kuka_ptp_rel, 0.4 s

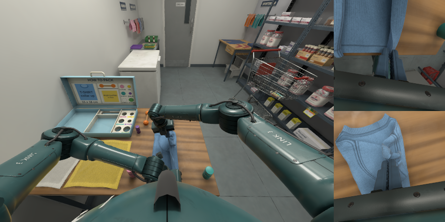R joints 77 -1 -105 63 -106 82 69, 499 -3 73, 9 -25 -96, -1 -97 25, 2. L joints 61 23 -108 118 -134 57 105, 255 -36 42, 0 -38 -92, 0 -92 38, 6. Torso joints 474. Base. Head 0 42. Camera 113 0 609, 74 0 -67, 0 -100 0

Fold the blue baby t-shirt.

R: PTP_REL {A1 -3.13, A2 -7.12, A3 -2.39, A4 -9.69, A5 -1.71, A6 -0.08, A7 -0.76}
R: GRIP(0.2)
L: PTP_REL {A1 -1.42, A2 4.33, A3 -1.36, A4 0.41, A5 -3.30, A6 -7.25, A7 -1.48}
L: GRIP(7.3)
SET_torso({t1 -1.5})
